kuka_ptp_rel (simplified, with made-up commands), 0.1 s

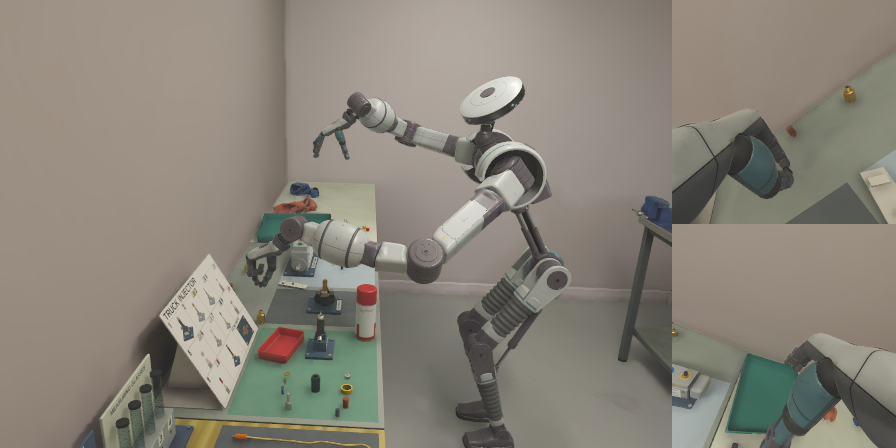R joints 122 53 -70 110 65 -97 63, 744 -250 408, 0 0 -100, 97 -23 0, 119, tips 21 -14 152, 30 130 154, 6 130 155. L joints 79 39 -39 72 45 -61 14, 951 368 61, 7 0 -100, -100 7 -7, 0, tips 21 -44 153, 24 -70 155, 9 -55 82. Torso joints 438. Base. Camera 589 2071 834, 5 -95 -31, -100 -6 2

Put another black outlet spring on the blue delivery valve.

L: PTP_REL {A1 0.52, A2 -0.20, A3 -0.66, A4 2.26, A5 0.20, A6 -1.98, A7 0.61}
